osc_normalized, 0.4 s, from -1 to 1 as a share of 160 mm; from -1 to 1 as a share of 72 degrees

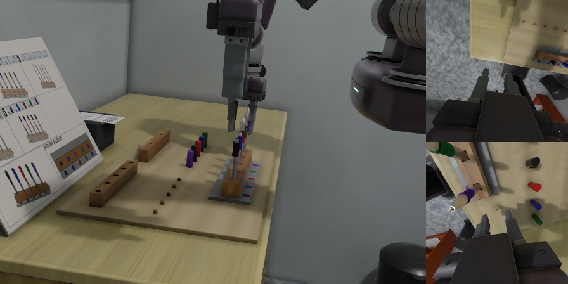R 382 -168 86, -1 0 -100, 99 -12 -1, 34. L 347 320 256, 0 0 -100, 1 -100 0, 34. Base. Camera 256 1071 369, 15 -96 -25, -98 -17 9

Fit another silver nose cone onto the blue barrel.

[-0.003, -0.003, -0.054, 0.000, 0.000, 0.000, 0.28, 0.000, 0.000, 0.000, 0.000, 0.000, 0.000, 0.28, 0.000, 0.000, 0.000]
